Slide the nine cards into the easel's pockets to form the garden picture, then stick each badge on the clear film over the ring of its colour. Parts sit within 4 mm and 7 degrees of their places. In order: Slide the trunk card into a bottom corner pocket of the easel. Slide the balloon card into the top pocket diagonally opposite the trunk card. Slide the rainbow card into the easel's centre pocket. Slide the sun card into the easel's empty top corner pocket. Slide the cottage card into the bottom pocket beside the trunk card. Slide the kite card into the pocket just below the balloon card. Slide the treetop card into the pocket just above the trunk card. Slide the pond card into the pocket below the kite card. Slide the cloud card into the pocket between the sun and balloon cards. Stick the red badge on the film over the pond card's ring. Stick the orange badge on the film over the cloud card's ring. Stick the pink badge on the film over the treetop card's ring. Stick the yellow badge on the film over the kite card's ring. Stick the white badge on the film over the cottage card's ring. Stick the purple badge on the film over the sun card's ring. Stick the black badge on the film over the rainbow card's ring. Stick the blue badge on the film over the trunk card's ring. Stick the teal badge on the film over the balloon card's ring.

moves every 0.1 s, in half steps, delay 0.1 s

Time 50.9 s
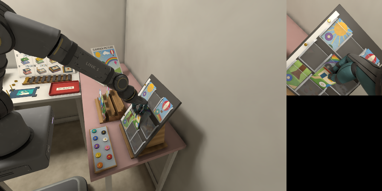C534 R506605368499600504593500536000t513532604i518540605m504542605e426516321

hold
R497504499t501506498i500498499m500498499
R497510497501500502500t501500500i500501500m499500500
R497510497t500499500m500501500
Rt500499500i500502501m500502500
R499498498t500499500i500503501m501503500
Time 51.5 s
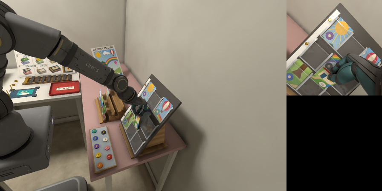C534 R506606367498600504593500536000t512529604i518540605m504542605e427516321

R502492499t500498500i500504501m500504500
R503480501t500492500i500515501m500510500
R503472503i500513500
R491470510t500496500
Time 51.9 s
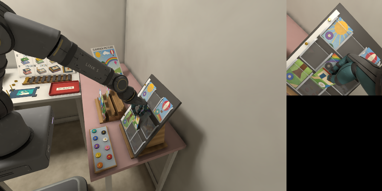C534 R506605368498600504593500536011t512525604i518548607m504549605e426516320

R475476524t500501500i500504499
R453486551499500503500i500501500
R439496578497500503500
R431504598496498506500
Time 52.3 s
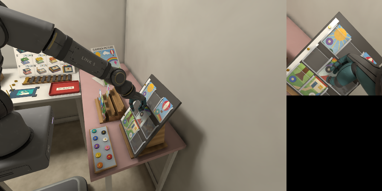C534 R501601373497600504593501536017t512524604i518554605m504554605e421513324

R430510607496498506500
R430512611496498506500
R431514613496498506500
R431514615496498508500e513514546
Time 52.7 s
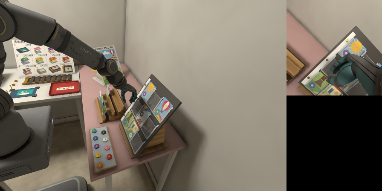C534 R489602391494600501593505537017t512524604i518554605m504554605e420513333

R433514614496498508500
R433516614496498508500
R433516614496498506500
R433516614496498506500
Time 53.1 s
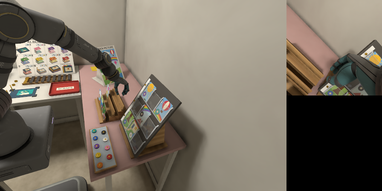C534 R477605410490599498592510538017t512524604i518554605m504554605e423517342

R436516615496498506500
R436518615496498506500
R437520613496498506500
R440522603498498505500
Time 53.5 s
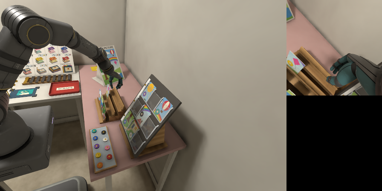C534 R466608430486599495591514539017t512524604i518554605m504554605e425525355

R446524590498498505500
R457528569
R470530545
R483522523
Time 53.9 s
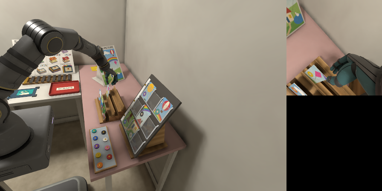C534 R456613445484598493590518539017t512524604i517554605m504554605e424533365

hold
hold
hold
hold
hold
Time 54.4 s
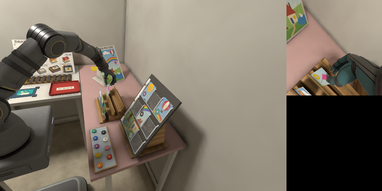C534 R455615447484598493590517539017t512524604i517554605m504554605e424534366

hold
R500514496t500505500i500494500m499495500e508506499
R498528494
R498532494t500505500i500494500m500495500
R497522497t500505500i500494500m500495500
R499512498t500504500i500494500m500495500
